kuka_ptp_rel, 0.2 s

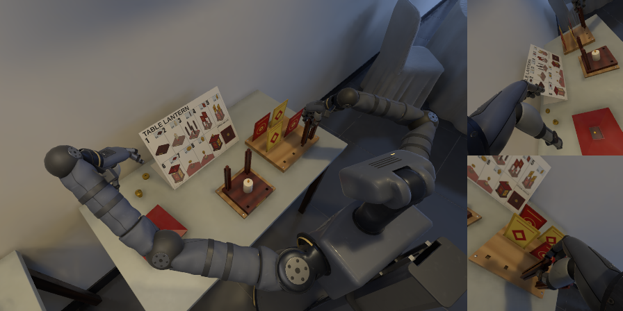R joints 101 68 -82 118 80 -75 39, 506 -260 998, 0 0 -100, 97 23 0, 7, tips 15 31 124, 16 62 125, 7 44 63, -10 42 57, -22 41 51. L joints 106 54 -53 42 94 -113 -55, 540 489 1146, 0 0 -100, -57 82 0, 96, tips 15 12 123, 21 -106 124, 4 -106 125, -13 -107 122, -28 -104 102. Torso joints 582. Base. Camera 8 435 1795, 52 -32 -79, -53 -85 0

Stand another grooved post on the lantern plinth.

R: PTP_REL {A1 3.13, A2 -4.31, A3 -1.69, A4 3.29, A5 -0.75, A6 -2.16, A7 8.24}
R: GRIP(0.0)
L: PTP_REL {A1 -0.03, A2 0.06, A3 0.04, A4 0.22, A5 0.05, A6 0.00, A7 0.15}
